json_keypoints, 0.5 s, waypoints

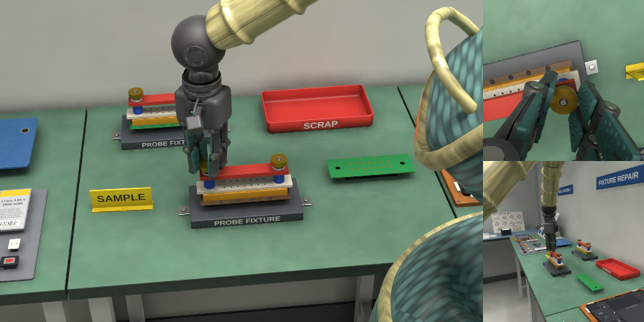R 709 -44 113, 0 -1 -100, 87 49 0, 25. Camera -243 524 963, 66 -44 -61, -57 -82 -3
{"arm": {"points": [709.3, -43.7, 233.5, 689.7, -55.5, 113.6, 729.0, -33.5, 113.4]}}

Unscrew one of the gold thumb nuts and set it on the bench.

{"arm": {"points": [709.6, -42.6, 233.4, 711.3, -62.2, 113.4, 707.3, -23.1, 113.4]}}
